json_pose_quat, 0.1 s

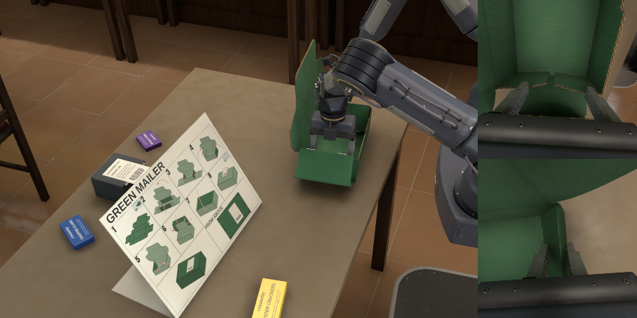R 479 -269 64, 26 11 -96, -1 -99 -11, 27. L 451 -30 93, -1 -1 -100, -100 1 1, 88. Base. Camera 229 1169 1093, 30 -71 -64, -94 -32 -8
{"right": {"position": [0.479, -0.269, 0.064], "rotation": [0.056, -0.990, 0.010, -0.132], "gripper": 0.027}, "left": {"position": [0.451, -0.030, 0.093], "rotation": [0.004, 0.704, -0.710, 0.000], "gripper": 0.088}, "base": [0.000, 0.000, 0.000]}

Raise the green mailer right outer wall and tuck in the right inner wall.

{"right": {"position": [0.479, -0.269, 0.043], "rotation": [0.020, -0.991, 0.005, -0.130], "gripper": 0.014}, "left": {"position": [0.450, -0.028, 0.084], "rotation": [-0.001, 0.704, -0.710, 0.001], "gripper": 0.089}, "base": [0.000, 0.000, 0.001]}
